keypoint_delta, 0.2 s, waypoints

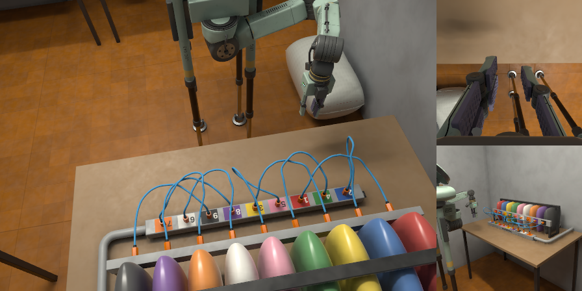R 252 890 690, -5 100 -6, -98 -6 -17, 30. Base. Camera 1078, -5 85 53, 100 5 0

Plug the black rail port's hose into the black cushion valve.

R537530527507498513506502513 B500500500
